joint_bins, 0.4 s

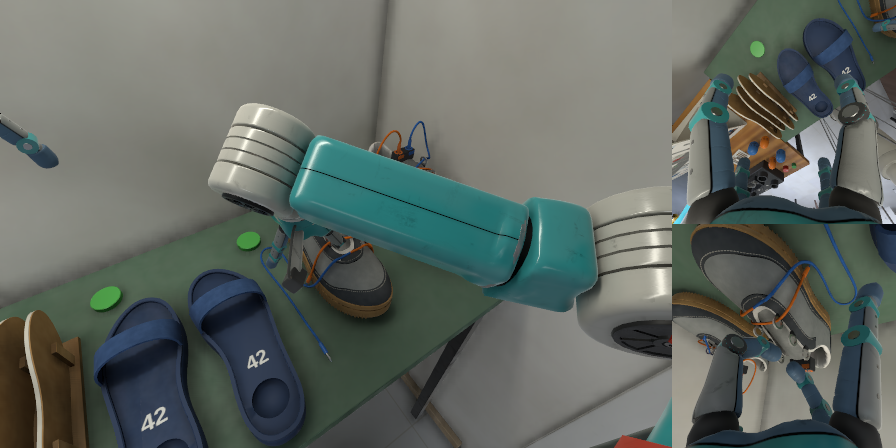R joints 13 7 -33 96 -22 -100 28, 424 -224 144, 36 -45 -82, 93 14 33, 13, tips 0 -13 111, 90 0 114, 0 13 111, -96 0 108. L joints 74 30 -69 84 -101 89 -23, 480 88 312, 0 0 -100, 0 -100 0, 126, tips 0 73 123, 73 0 123, 0 -73 123, -73 0 123. Torso joints 664. Base. Head -36 44. Camera 142 -48 462, 58 -42 -70, -59 -81 0

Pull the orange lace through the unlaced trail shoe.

124 128 126 115 126 143 135 25 128 128 128 129 128 127 128 128 128 128 128 128 128 128 128 128 128 128 128 255 128 128 128 128 128 128 128 128 128 128 128 128 128 128 128 128 128 128
